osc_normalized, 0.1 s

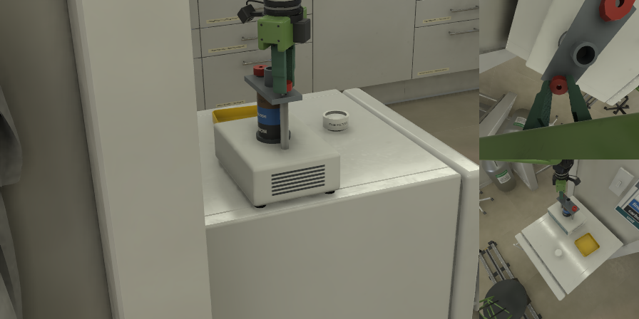R 1003 -38 194, 0 0 -100, -85 -53 0, 27. Base. Camera 1712 963 627, -47 -78 -42, -84 54 -4

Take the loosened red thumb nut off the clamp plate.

[0.000, 0.000, 0.000, 0.001, -0.003, 0.262, 0.68, 0.000, 0.000, 0.000]
